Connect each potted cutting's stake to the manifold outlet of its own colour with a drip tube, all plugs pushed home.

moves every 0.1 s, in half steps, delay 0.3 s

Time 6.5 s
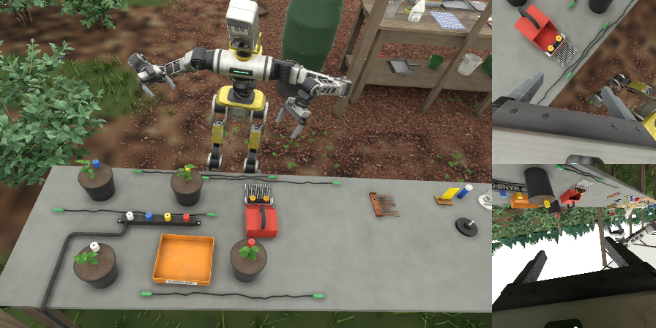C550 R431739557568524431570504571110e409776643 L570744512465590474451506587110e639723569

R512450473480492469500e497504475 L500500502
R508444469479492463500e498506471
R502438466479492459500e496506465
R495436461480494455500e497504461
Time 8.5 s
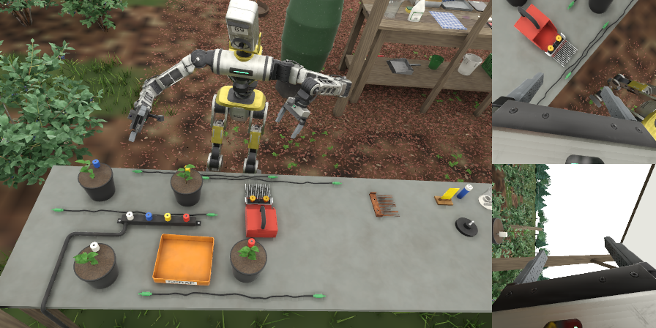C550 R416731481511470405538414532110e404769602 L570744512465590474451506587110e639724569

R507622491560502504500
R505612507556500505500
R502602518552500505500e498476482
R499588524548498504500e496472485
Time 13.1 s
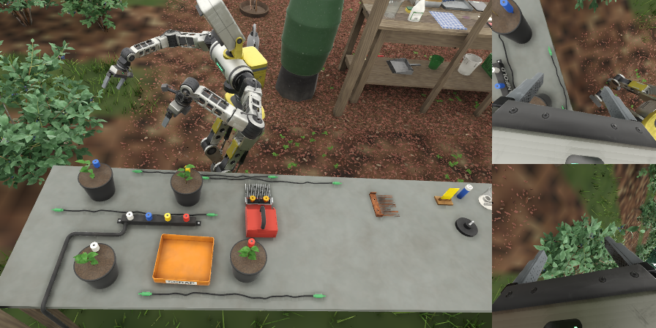C550 R337796629449577462466441426110e418753699 L445744518459590515546506589110e531723491

R501500496 B550503558
B555503565
L500500498 B560504570
R500500498 B563504573
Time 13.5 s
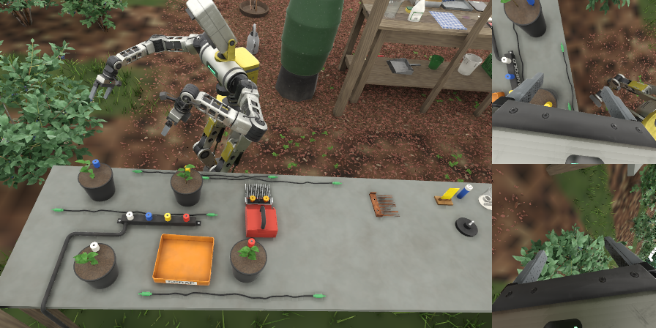C550 R325797601454577456475441423110e397753680 L445744503458590510535506594110e534724487

B564504576
B564505576
L502500500 B563505574
B560504571
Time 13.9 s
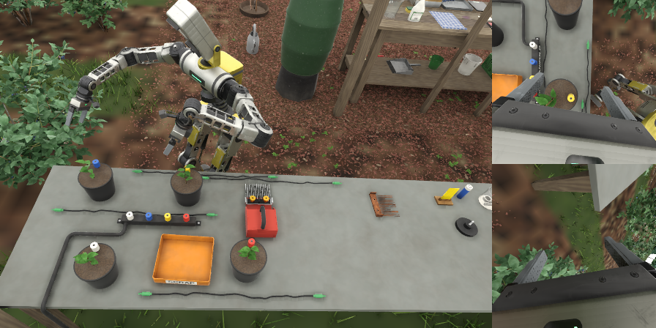C550 R311797546465578448491442419110e365753639 L450744477457590501514506599110e539724480

B556503566
R500498502 B550503558
B543502550
R500498502 B535502541
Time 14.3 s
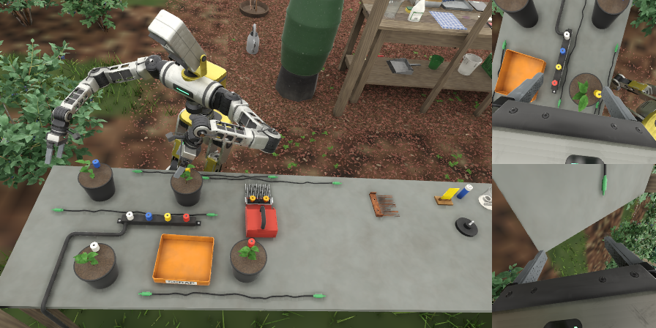C550 R310797486478578441510442419110e341753588 L461744450458590491491506599110e548724473

R499498504 B526501531
L498498502 B516500520
R499498504 B506500508
R497498506 L498498504
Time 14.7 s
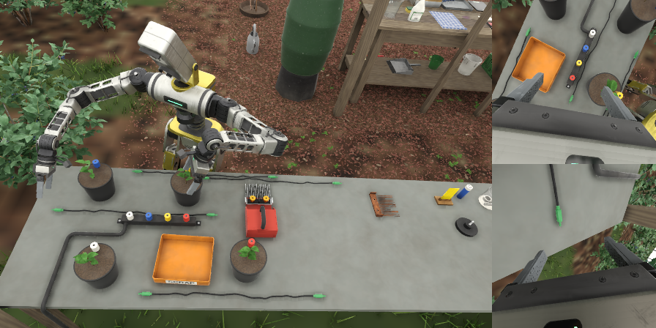C550 R317797444487578438523442422110e332753550 L472744433460590485476505597110e554724470

hold
hold
hold
hold
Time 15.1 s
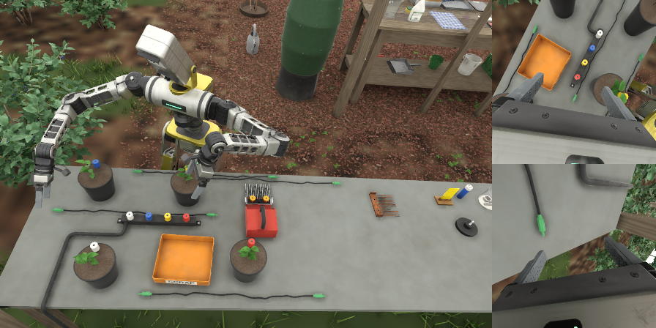C550 R320797436489578438526442423110e330753542 L475744430460590483472505596110e555723469

hold
R500502500504502501460 L504516502501502496460
R502504502510504503460 L507534507503504490460
R504508502515508506460 L515560512504506484460
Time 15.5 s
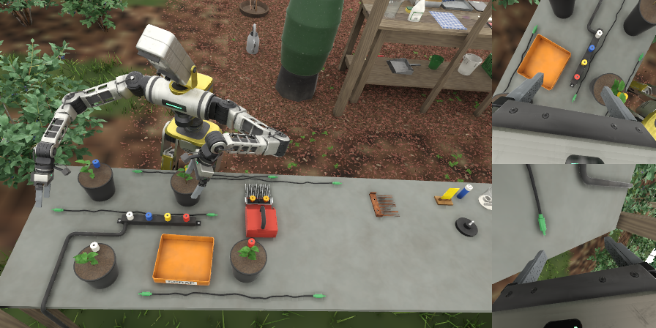C550 R319797437489578438526442423110e330753543 L475744430460590483472506596110e555723469

R504512502523512507465 L520582517505510478465
R505512505527514508500 L524596519505510474500
R507514505527514508500 L525602521505510474500
R507516507527514508500 L527602522507512475500
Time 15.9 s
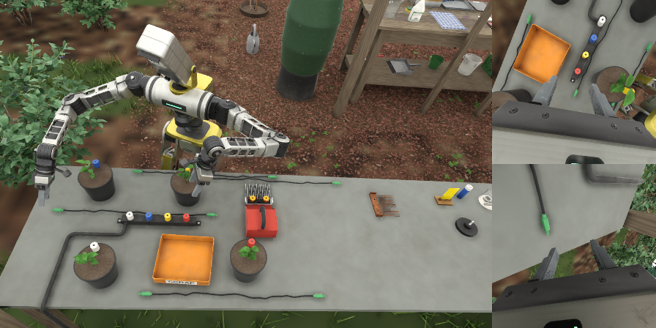C550 R320798437484582446524450417046e331753540 L477754432468594487477506597046e555725469

R509516509527516508500 L529600522508512473500e497516496
R511518509527514510500 L531600522506512472500e493514493
R513518510527514510500 L531598524505510474500
R513518510525514507500 L531592522505510476500
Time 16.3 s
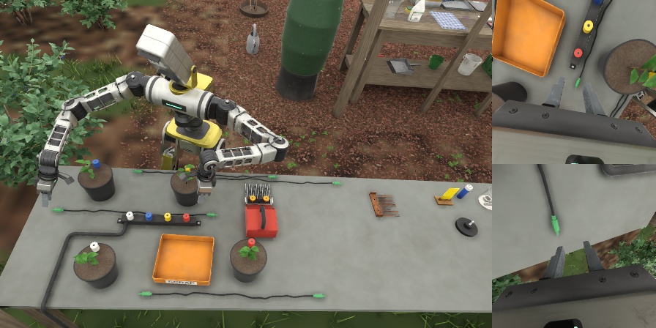C550 R321801438474591466516470406036e335752530 L483776436486599494486504599036e556730469

R511518509523512507500 L530584520505510478500
R509516509520510505500 L524568517504508482500
R507512505514506504500 L518552514504506486500
R506506503510504503500 L513534510
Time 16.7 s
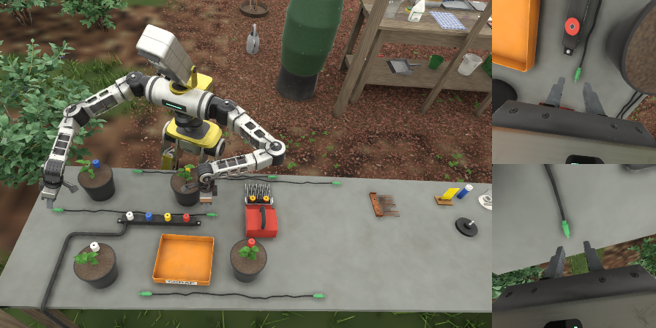C550 R324805441466593488507490401036e340751520 L490797441505600498495502600036e554734468

R504504502 L507518505501502496500
L504506501
L500502500500500498500
hold
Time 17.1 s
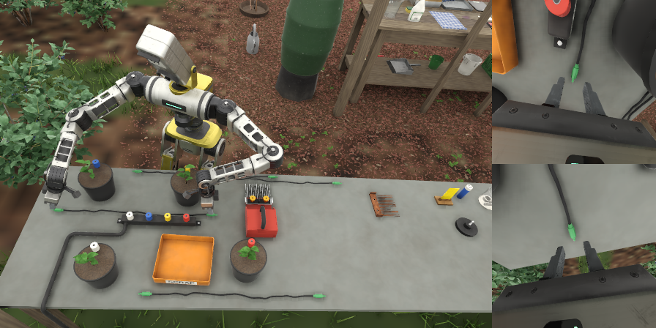C550 R326808442463593499502500400036e345751515 L493808444513599500499500600036e553738467

hold
R500510500 L500510500
R500522502 L500522500
R500534502502500500500 L500534500
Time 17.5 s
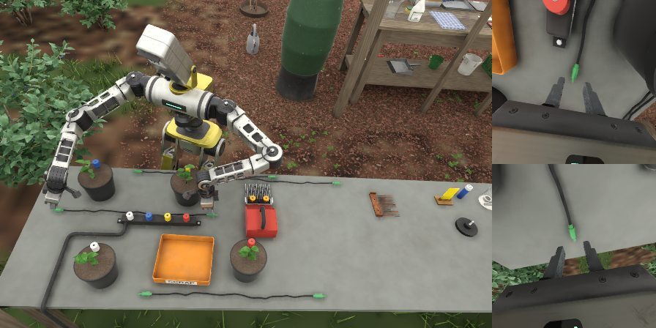C550 R326808442463593499502500400036e345751514 L494808444515599500499500600036e552739466

R498542500 L500542500500498500500
R498542500 L500542500
R500532500 L500532500e495502495
R502520500 L500520502e493500495
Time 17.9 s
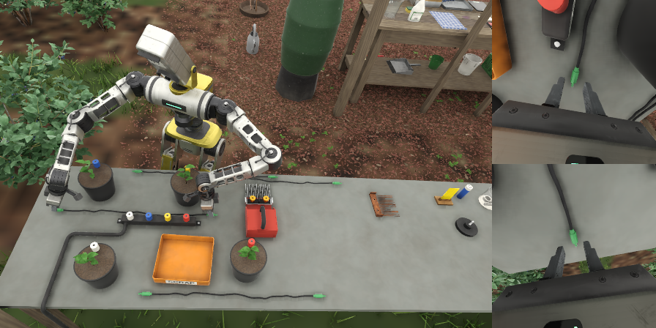C550 R326812442463593499502500400036e346753514 L494813444515599500499500600036e552740466

R500512500 L498510500
hold
hold
R502500500500500500464 L500500500500500500464
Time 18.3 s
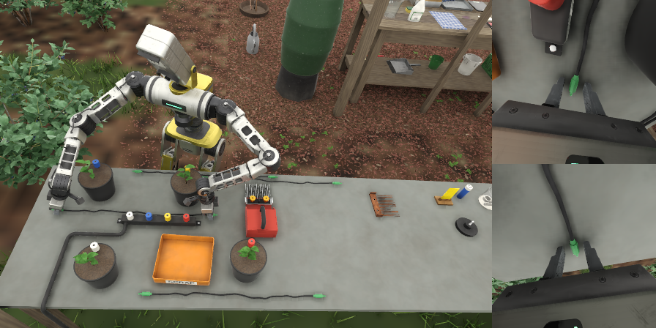C550 R325819442463593500502501400036e348756513 L493820444515599500498500600036e550742465

hold
R500500500
hold
hold
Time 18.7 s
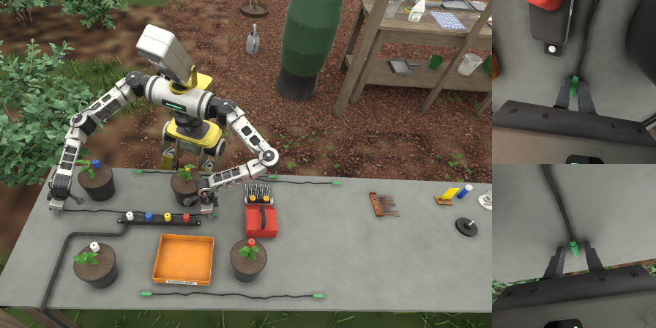C550 R326820442463593500502500400036e348757513 L493821444515599500498500600012e550742465

hold
hold
hold
R500498500
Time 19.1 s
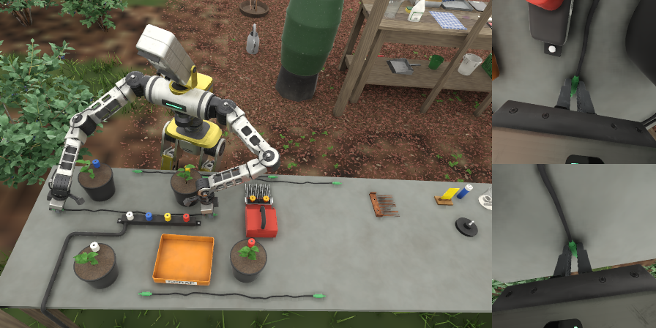C550 R325820442463593500502501400012e348757513 L493821444515599500498500600012e550742465

R500492500 L500494498
R500484500500502500500 L498486498500500502500
R502466500497504496500 L492472497499500506500
R504448499493506493500 L486462496501500510500
R508428499489510489500 L475452493500500516500
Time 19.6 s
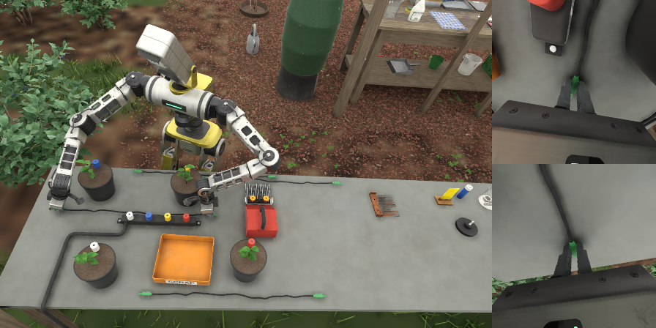C550 R326819442463593500502501400012e348756513 L493820444515599500498500600012e550742465

R514414500488514482500 L464446485499500524500
R520408501485518478500 L452446482498498530500
R524412501481520477500e475470523 L444448479498498532500
R530416502481520477500e477472523 L441450474496498534500
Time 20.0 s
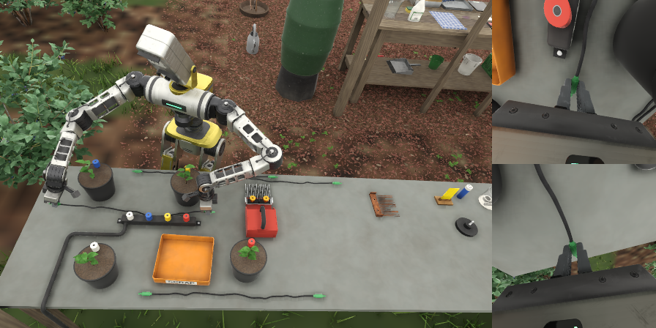C550 R327806442469595496496494400012e344752516 L489811442505600500498500600012e552740466

R534420500481520475500 L439452474496498534500
R540428501481520475500 L437454472498500534500
R544432502481520477500 L433454471498500534500
R550440502481520477500 L431456469498498534500
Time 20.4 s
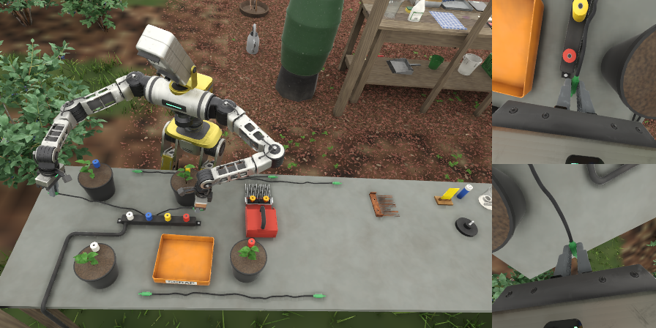C550 R333786442485598485479482404012e339746521 L477799437480598497497502600012e554738467

R554444503481518475500 L430458467498498534500e484496486
R558452504481518475500 L428460466496498534500
R564456504479520475500 L424460464496498534500
R568462505481520475500 L422464462498498534500
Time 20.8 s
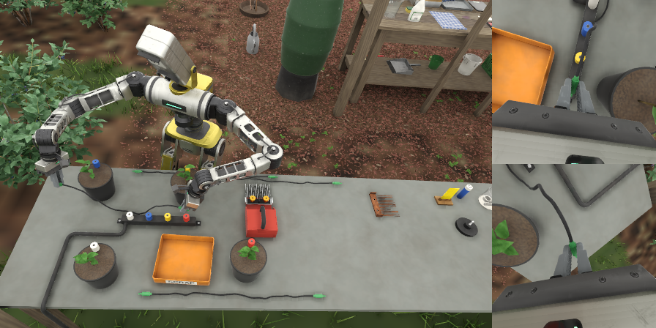C550 R343772443499596472461473412012e336744525 L462789431456590496495503600012e552738465

R572466505481520475500 L420464461498498534500
R578474506481520475500 L419466459496498534500
R582478507479520475500 L417466457495498536500
R586486507479520475500e498514512 L415468457497498536500
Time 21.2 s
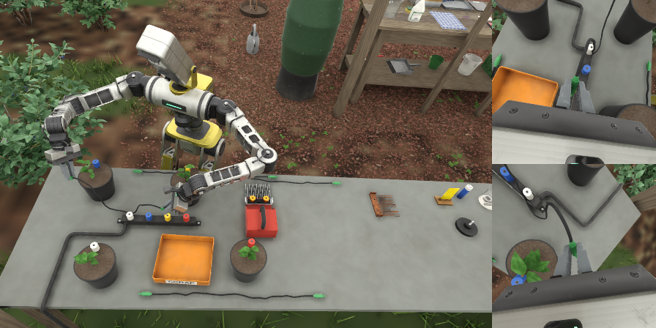C550 R358762444510590457443470424012e334746529 L445781423435575493493503600012e546739461

R590492508481520475500e503518504 L413470454498498534500
R590502504481520475500 L413472452496496532500
R587516497481520477500 L416474449496494528500
R578532490481520477500 L422474446497492526500
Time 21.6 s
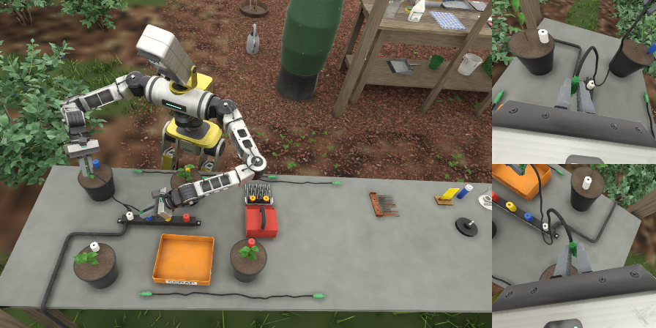C550 R376758445518579441427471439012e333749531 L426773413417555491491503600012e535744456

R569544483481520475500 L431478443497488522500e429516489
R558554475481522475500 L439482444497484520500
R546562470481522477500 L446484447498484518500
R536568468481522477500 L454492452498482516500
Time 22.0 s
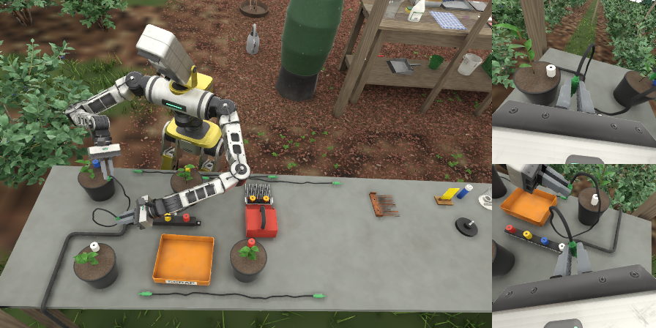C550 R395763444520566427414477455012e337758529 L408767401408537485486503599012e519751452

R526568469481522479500 L457496456498482514500
R518564472480520481500 L464498463498484514500
R511558475482518482500 L472502470498486514500
R507548481488514486500 L481504479499490510500
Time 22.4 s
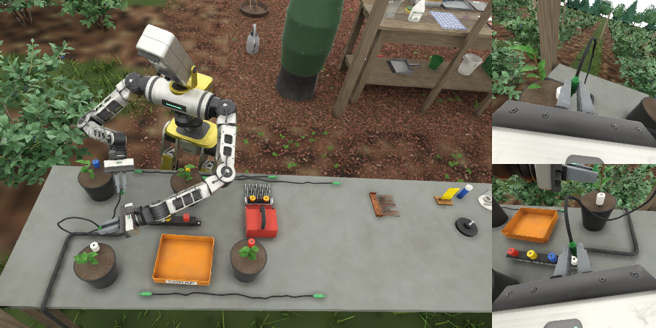C550 R404777438518551416404489473012e345773530 L397765390407524473473502596012e505754451

R504538486491510491500 L486504486499492506500
R501524492493506493500 L491504493499496504500
R499514494497504496500 L494504497500498502500
L498502498
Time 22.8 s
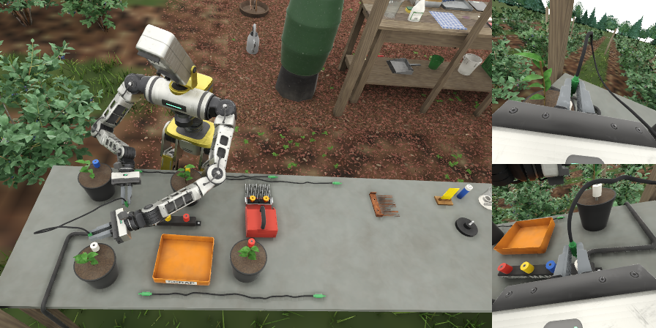C550 R407789433512539409401498486012e355787535 L391765384408516464464500593012e495758453

hold
hold
hold
hold
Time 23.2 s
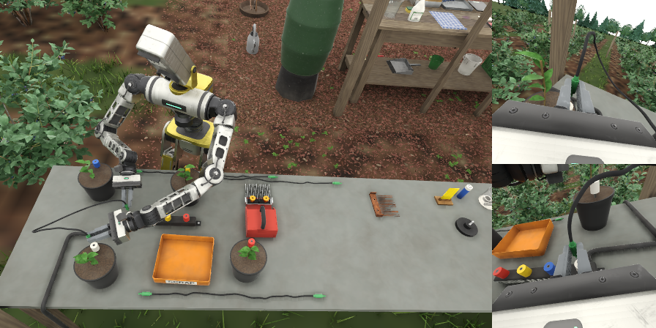C550 R407792432511537408401501488012e358790537 L390766383408515463462500593012e492759453

R500514500 L502512500
R500528500 L502526500
R500530500 L502530500
R500524500 L500524500
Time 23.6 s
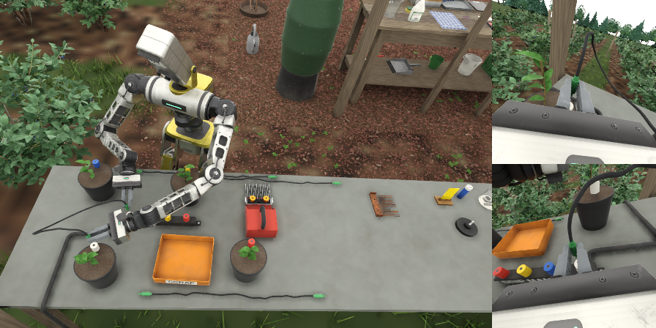C550 R407792432511537408401501488012e358790537 L390766383408514463462500593012e492759453

R500518500 L500520500
R500514500 L500516502
R500512500 L500512500
R500510500 L500510500
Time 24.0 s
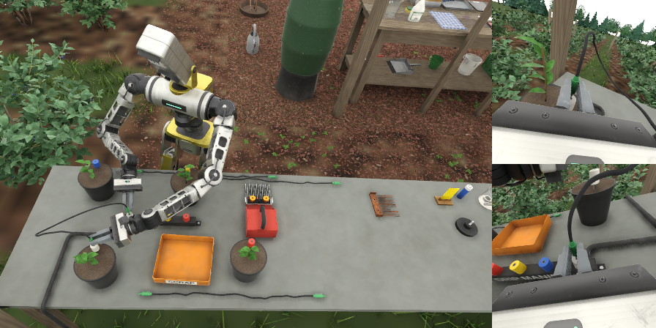C550 R407798432511537408401501488012e359792539 L390772383408514463462500593012e491762455

R500508500
R500508500
hold
hold
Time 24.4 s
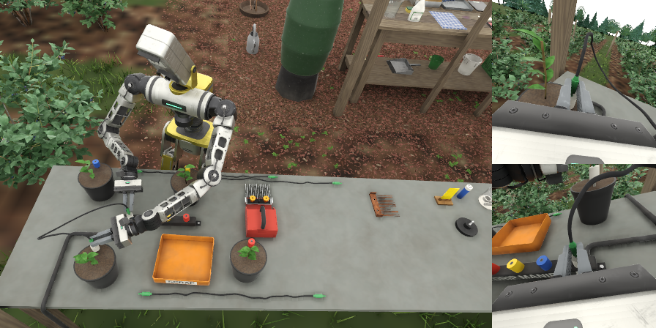C550 R407800432511536408401500488012e360793540 L390773383408514463462500593012e490764456

R496524499506502501500e496496498 L502526498502500496500
R494542499512502500500 L502544496505502493500
R490558497516502500500 L503562492507502489500
R490572499518502502500 L503578490508500485500
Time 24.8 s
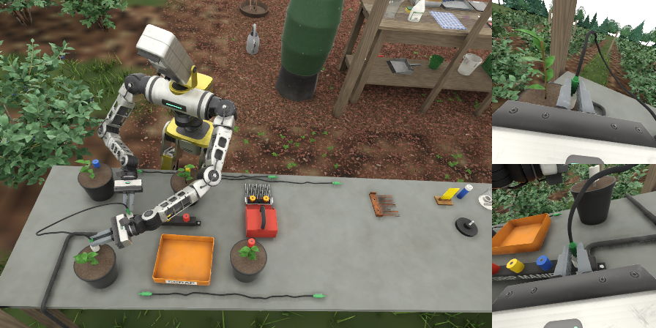C550 R407800432511536407401500488012e360793540 L390773383408514463462500593012e490764456

R488574498520502503500 L503578490
R488564500 L505574491
R488564500
R488562500 L503570490
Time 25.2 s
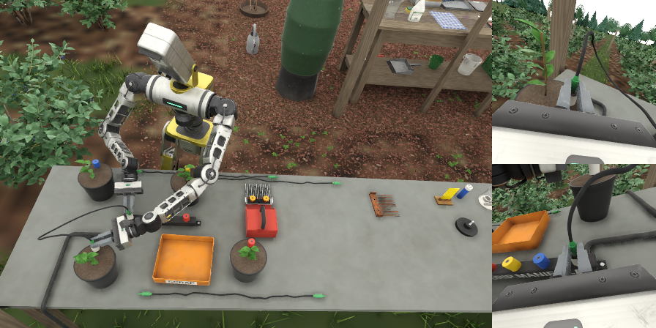C550 R407803431511537408401501488012e360792540 L390776383408515464463500593012e486764457

R492548501514504502500 L503552492506500489500
R494532501508502501500 L502534496505500493500e519502494
R496518501506502501500 L502518498502498496500e521500495
R498508504502502500500 L502508498500500498500e512500498
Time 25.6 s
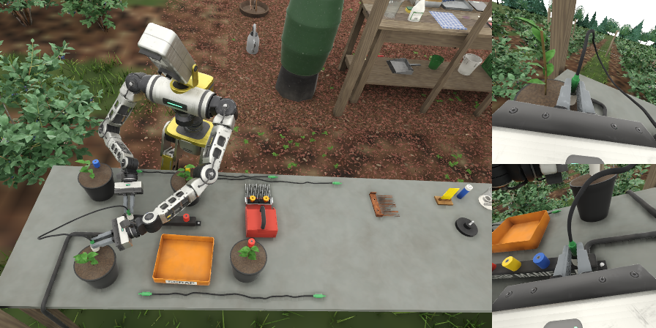C550 R407803431512537408401501488012e360792540 L390777383408514463463500593012e485765458

R498506504 L502504500
hold
hold
R498500504 L502500500
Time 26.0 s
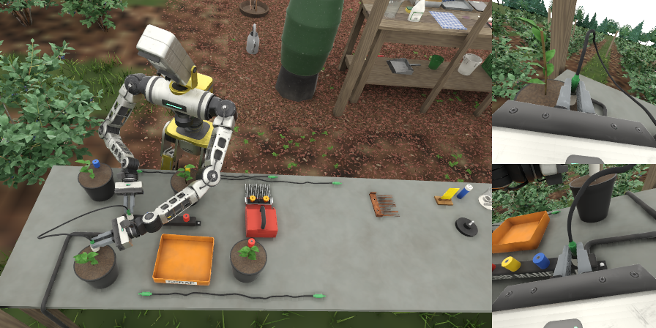C550 R407803431511536407401500488012e360793541 L390777383408514463463500593012e489765457

R498496504 L502498500
R498496504502500500500 L502496500
R498496504500500500524 L502496500500500500524
hold
hold
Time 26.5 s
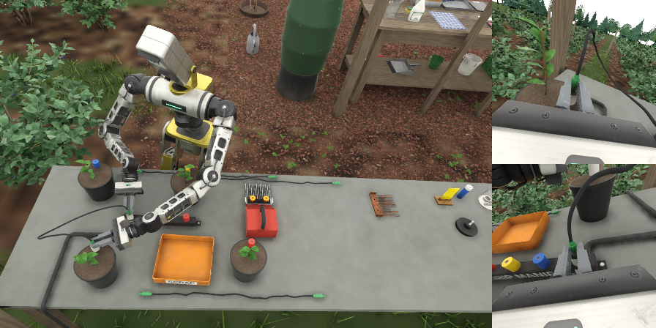C550 R407803431511537408401501489012e360793540 L390777383408514463463500593012e489765456

hold
hold
R499498504 L506502503
R499494510 L516500504
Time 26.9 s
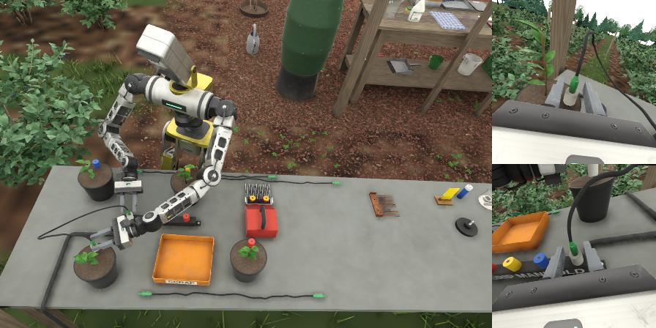C550 R406802432511537408401501489036e360793541 L390776383408514463463500593036e490765456

R499486522504498502500 L535498509500500498500
R498478530505498505500 L555494513499504494500
R500476528511494509500 L575496514498510488500
R501482524516490514500 L589496512496514481500e588474491
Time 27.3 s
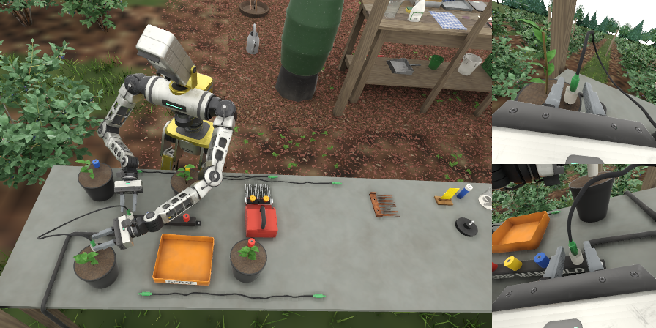C550 R406801433511537408401501489036e359793541 L392776384408514463463500593036e492765456

R502488518520490517500 L598498509495516475500e586464493
R502496514524488519500 L602500509493518473500e577466498
R500500512525486521500 L601506513494520471500
R497500510525486521500 L601508517494522471500
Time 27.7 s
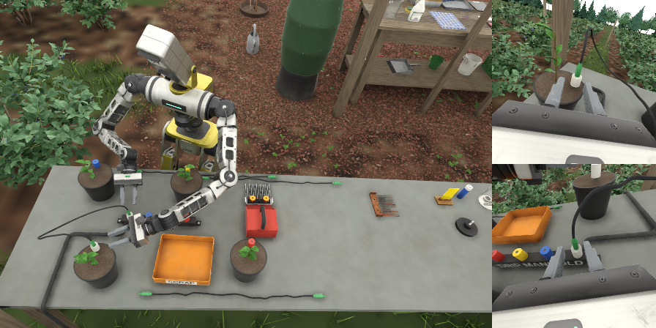C550 R406797439512545412401495484036e354788541 L408775386408522468469505595036e510763454

R495500507525486521500 L600512521494522471500
R493502507523488521500 L600514523494520471500
R491504505523488521500 L599516529494520471500
R490504503526486519500 L597520533494520471500e556472519
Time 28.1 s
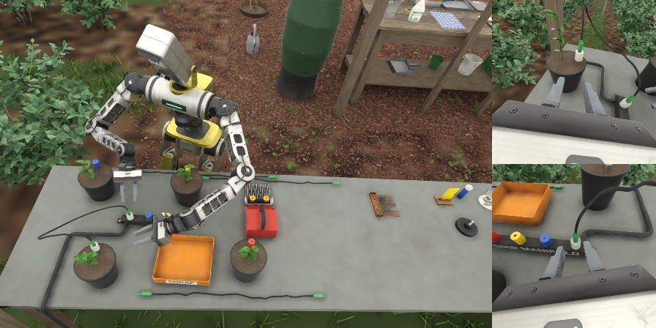C550 R406796442512563423405484472036e350781533 L430776389411541480485514598036e526756455

R488504502524488519500 L592524534494520471500
R488506502522490519500 L582524533495518475500
R490504501516492514500 L559518526496514481500
R492502499509494507500 L538514517498508488500
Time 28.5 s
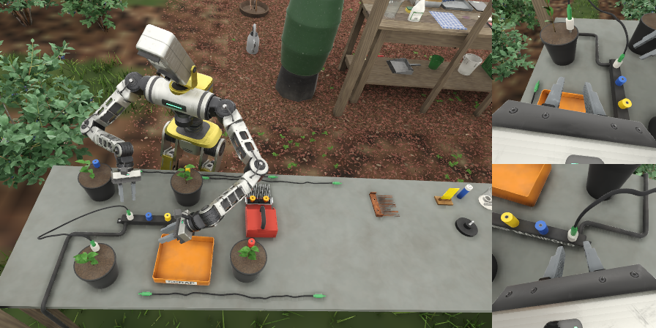C550 R404797443508577437412475459036e349774525 L452780395420559490503521598036e539751459

R496502499504498502500 L517508508499504494500
L504502502
R500500498500500500500
hold
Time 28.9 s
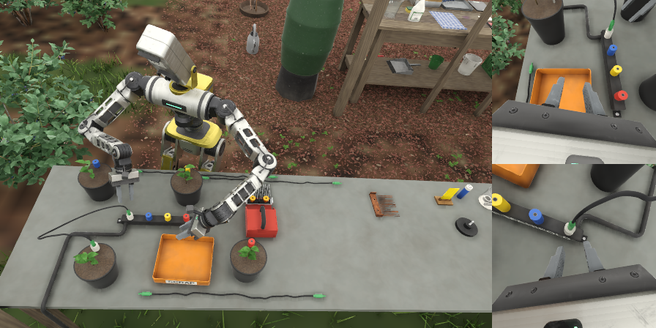C550 R402798443503585447418472450036e350770520 L466784401429570495516523596036e546748463

R500500500 B499500500
L500500500 B491500502
B477500506
B462500510
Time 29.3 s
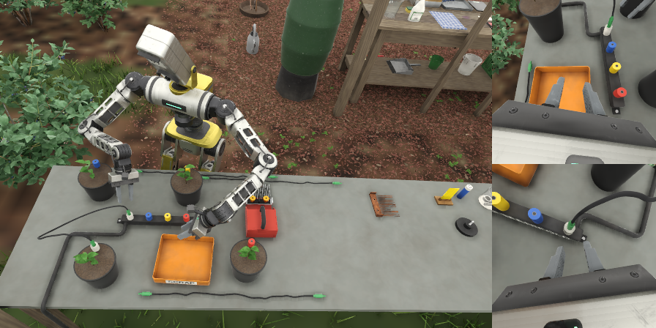C550 R402798443503585448418472450036e350770520 L466785401429571496517523596036e546748463

B451499513
B446499514
B448499513
B455500511
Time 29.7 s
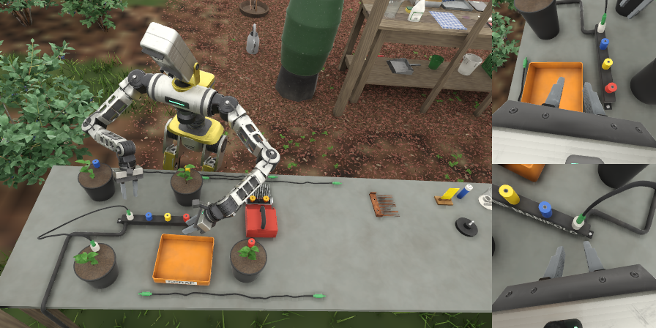C550 R407798450504585448419472448036e354770526 L472785410429571495515522596036e551748473

B467500509
B483500505
B492500504
B487500508
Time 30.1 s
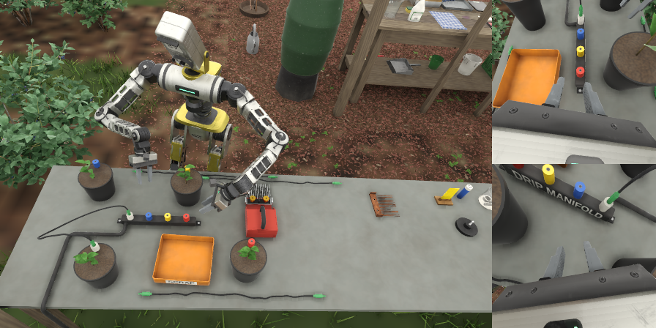C550 R417797469505585448421472446036e363770544 L484784430429570492512523597036e562748498

B472499515
B457499523
B448499528
R502500500 L502498502 B445499529
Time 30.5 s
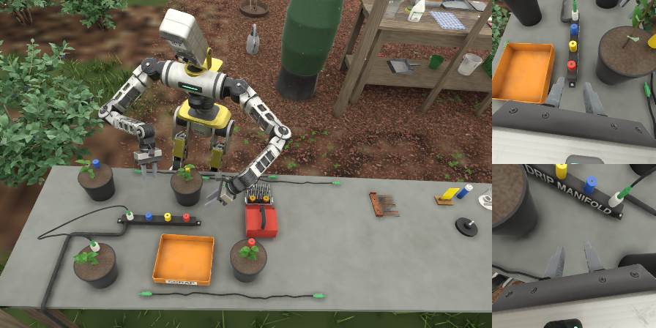C550 R423798475507585448422472444036e365770548 L490785439430571491509522597036e565748507

L502500500 B447499527
R500500500 B455499524
B467499518
R498502498 L497502496 B483500510
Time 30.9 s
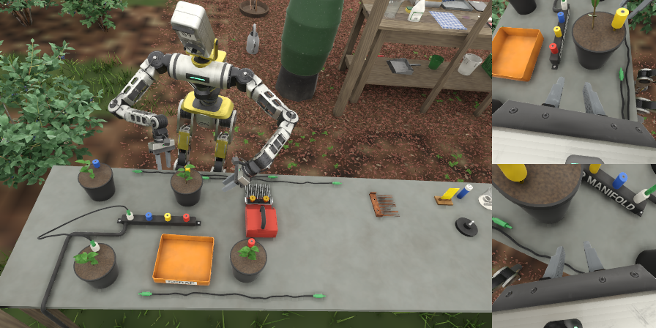C550 R437798493511585449427472438036e374770561 L508784462431570485502522597036e577748535

hold
L499504496
hold
hold
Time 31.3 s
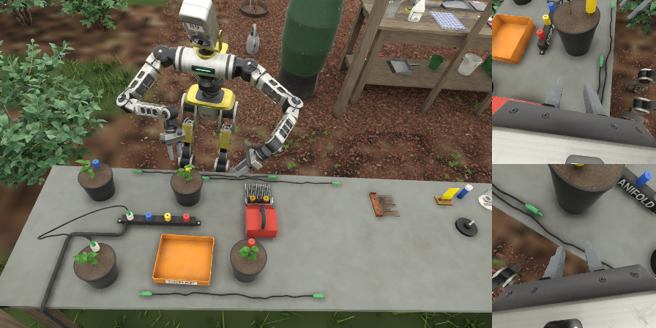C550 R447797507513585449431472434036e380770571 L519784480432570481496523597036e584748557

hold
hold
R490502499504498502500 L511504506501500494500
R476502497507494507500 L524508513502498488500
